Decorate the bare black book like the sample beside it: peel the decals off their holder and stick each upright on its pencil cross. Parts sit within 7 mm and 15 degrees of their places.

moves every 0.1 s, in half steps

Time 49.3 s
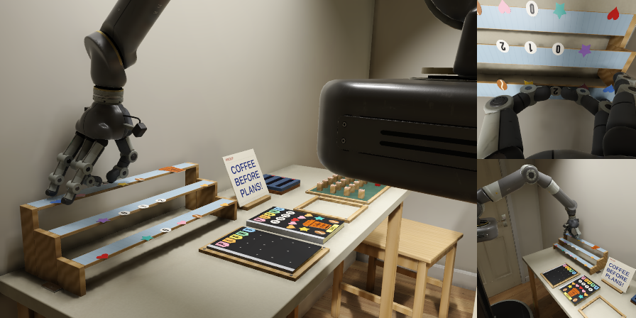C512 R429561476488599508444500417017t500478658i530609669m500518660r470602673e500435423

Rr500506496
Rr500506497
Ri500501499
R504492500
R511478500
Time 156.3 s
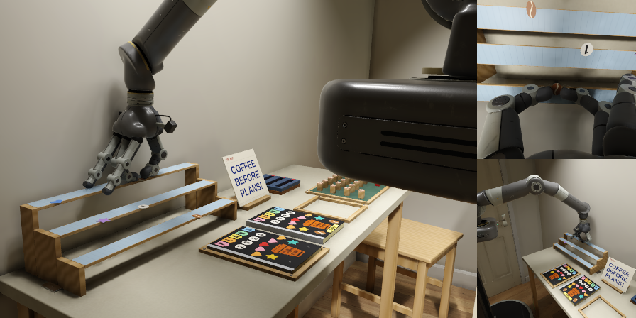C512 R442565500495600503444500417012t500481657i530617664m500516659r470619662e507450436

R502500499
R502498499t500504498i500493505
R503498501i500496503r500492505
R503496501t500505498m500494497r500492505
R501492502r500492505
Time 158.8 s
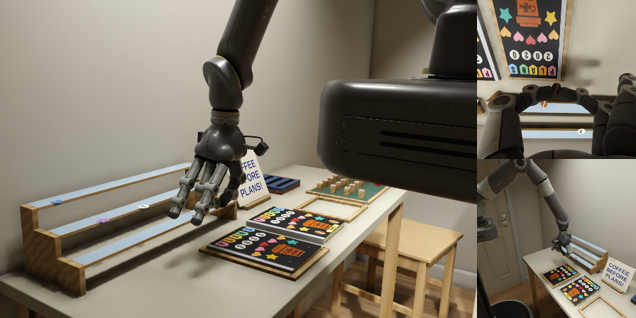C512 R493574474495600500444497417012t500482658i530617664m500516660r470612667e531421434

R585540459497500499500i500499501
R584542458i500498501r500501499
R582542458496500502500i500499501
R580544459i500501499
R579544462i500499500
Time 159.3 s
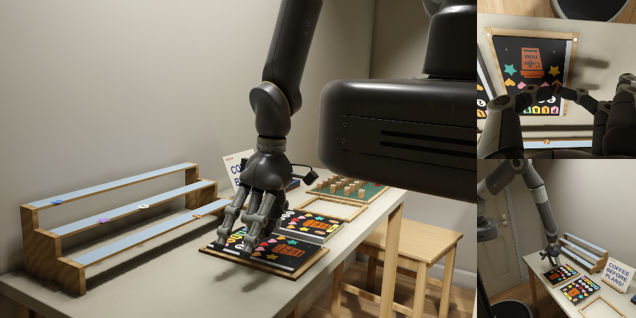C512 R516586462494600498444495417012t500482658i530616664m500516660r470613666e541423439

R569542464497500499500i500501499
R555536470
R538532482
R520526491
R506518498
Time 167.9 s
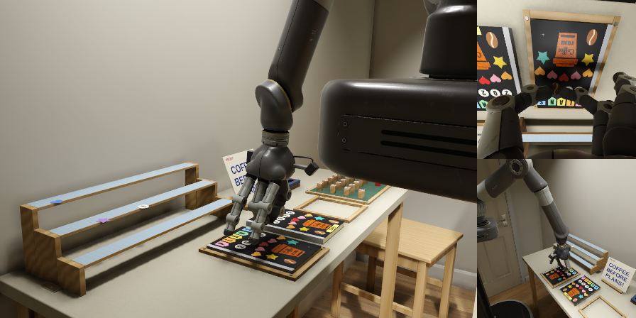C512 R520585481495600500444497417012t500481658i530609669m500515660r470610668e548428443

R591526474496500500500i500503498e550504509
R586528478
R570532481i500501499m500498499r500501499
R552532484497500499500
R529526492
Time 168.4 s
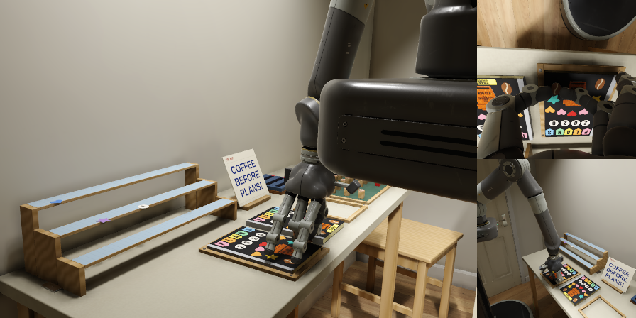C512 R540593475495600497444495417012t500481658i530612667m500515660r470612667e560431446

R512522497
R502514499
hold
hold
Rt500501500
Rm500499500
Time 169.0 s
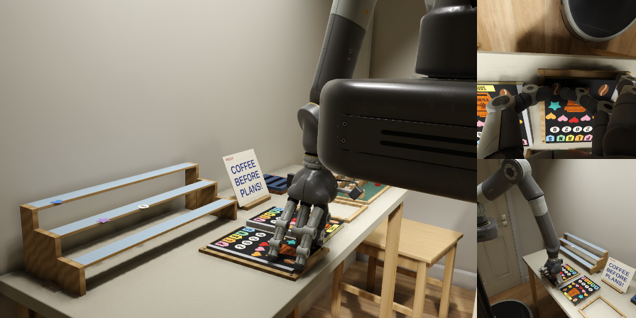C512 R541595475495600497444495417012t500481657i530612667m500516660r470612666e560433447

Rt500499500m500501500
Rt500498500m500502500
Rt500496500m500503500
Rm500503500
hold
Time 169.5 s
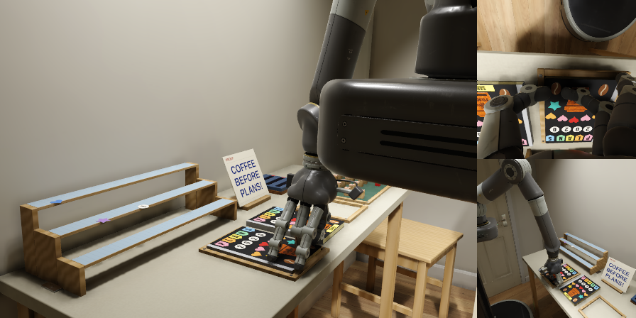C512 R540595475495600497444495417018t500478657i530612667m500519660r470612666e560433447

hold
R500498500
R500492500
R499488498i500503498m500501500r500503498
R496490486497500503500t500500501i500508494r500508494
R494498476493500505500i500510493r500510493
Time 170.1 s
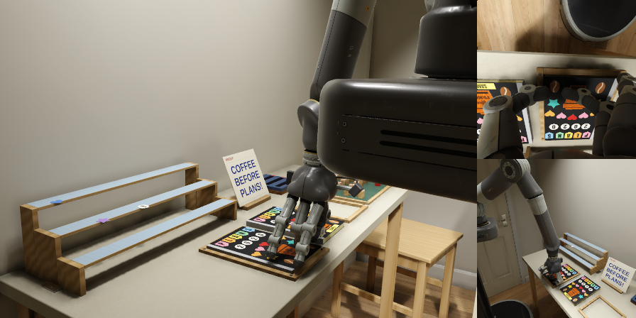C512 R540593474494600496444494417020t500477657i530615665m500520660r470615665e562432446

R497508484i500509493r500509493
R500514496t500501500
R500512500r500502498
R499510498i500502498r500504497
Ri500501499
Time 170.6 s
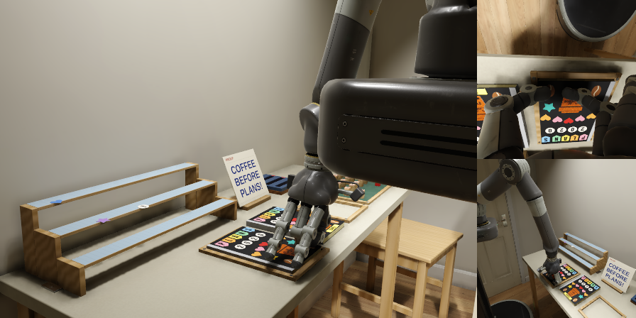C512 R540595472493600495444492417018t500479657i530624658m500520660r470622660e563434447

Rr500503497
Rt500499502r500501499
hold
R498502496t500494503m500504500
R497484497t500483503m500513500
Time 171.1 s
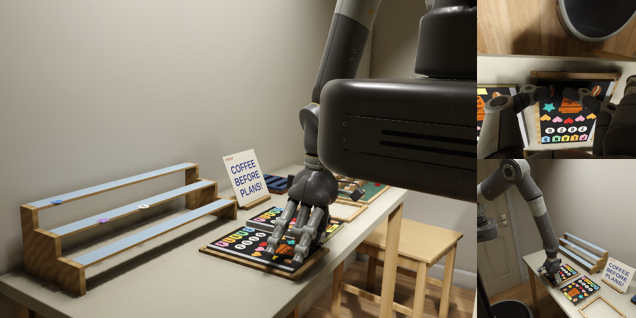C512 R540595472493600495444492417022t500477657i530624657m500522660r470625657e562433447

R491460499499500498500t500475509m500521510
R472434510501500497500t500475515m500518514
R450422519503500497500t500485514m500511512
R433426526503500497500t500495509m500507508
R421434529503500497500
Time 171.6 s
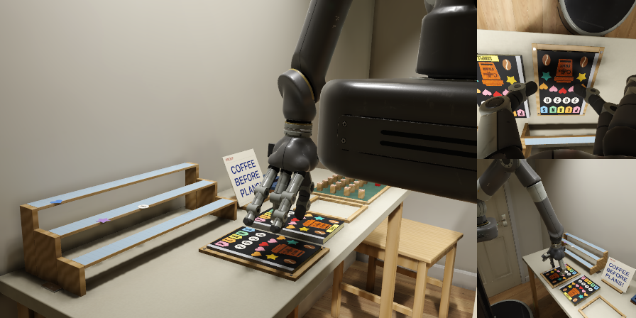C512 R527577477496600497444495417069t500452674i530624657m500544676r470625657e556421440

R418442531502500495500t500501502
R416448532502500495500t500502500
R420456532503500497500
R429464528503500497500t500500499
R448474520
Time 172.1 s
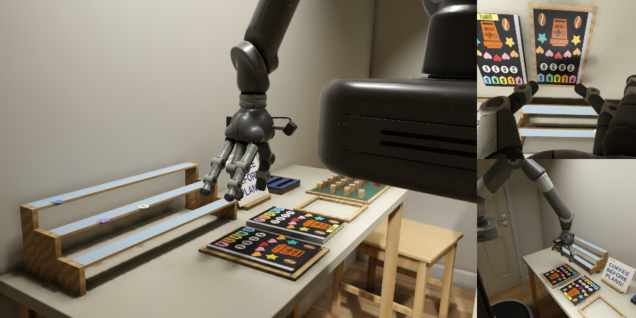C512 R506564485500600499444499417070t500453675i530624657m500546677r470625657e543417435

R468484512502500499500
R487494506
hold
hold
R500500500
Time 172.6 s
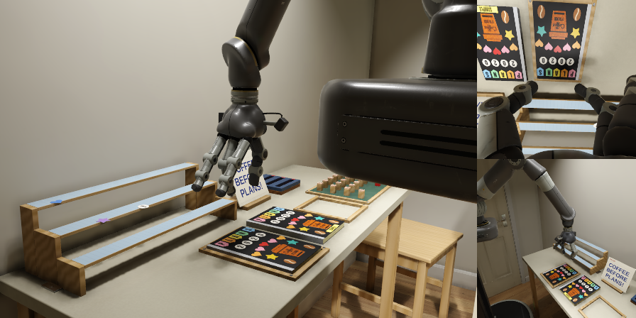C512 R503563486500600500444500417071t500452674i530624657m500546677r470625657e540418435

hold
hold
hold
hold
hold
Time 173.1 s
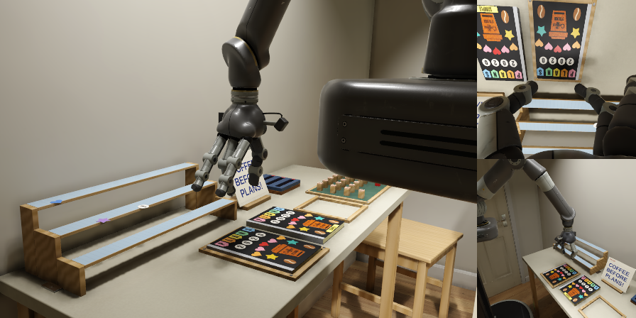C512 R503563486500600500444500417071t500452674i530624657m500546677r470625657e540417435

done
